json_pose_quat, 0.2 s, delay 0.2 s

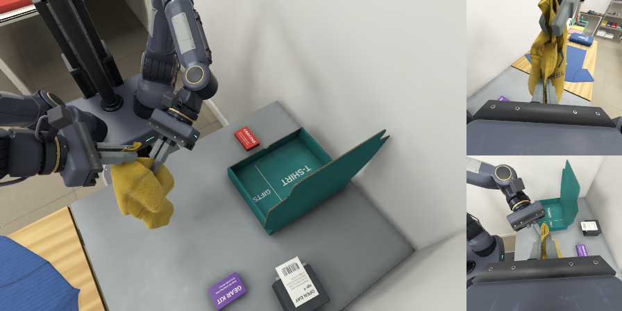R 527 -22 490, 3 77 -64, 100 -4 0, 7. L 516 10 393, 39 -82 -42, -90 -43 -1, 4. Base. Camera 887 -8 985, -43 27 -86, 53 85 0
{"right": {"position": [0.527, -0.022, 0.490], "rotation": [0.294, -0.652, -0.629, -0.305], "gripper": 0.007}, "left": {"position": [0.516, 0.010, 0.393], "rotation": [0.285, 0.710, -0.453, 0.458], "gripper": 0.004}, "base": [0.000, 0.000, 0.000]}

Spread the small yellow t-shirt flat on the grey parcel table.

{"right": {"position": [0.515, -0.017, 0.484], "gripper": 0.006}, "left": {"position": [0.508, 0.035, 0.397], "rotation": [0.266, 0.727, -0.499, 0.390], "gripper": 0.002}}
